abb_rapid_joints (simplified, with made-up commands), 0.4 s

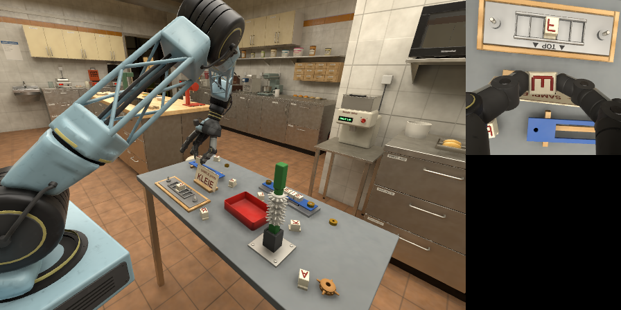R joints 22 47 51 91 -20 77 -50, 663 158 955, -40 11 -91, 14 99 5, 25, tips 0 -27 176, 30 95 176, 0 21 178, -30 95 176. Torso joints 441. Camera 30 -464 1313, 76 53 -37, 58 -81 2
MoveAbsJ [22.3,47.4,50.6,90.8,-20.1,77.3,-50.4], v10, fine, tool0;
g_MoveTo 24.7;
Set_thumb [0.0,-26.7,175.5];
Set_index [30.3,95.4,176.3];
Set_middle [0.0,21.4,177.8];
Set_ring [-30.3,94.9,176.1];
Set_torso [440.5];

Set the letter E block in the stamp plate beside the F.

MoveAbsJ [16.2,48.7,54.8,94.3,-33.3,83.2,-73.0], v150, fine, tool0;
g_MoveTo 10.3;
Set_thumb [0.0,-17.2,172.7];
Set_index [30.3,95.7,176.1];
Set_middle [0.0,7.5,173.3];
Set_ring [-30.3,94.6,176.3];
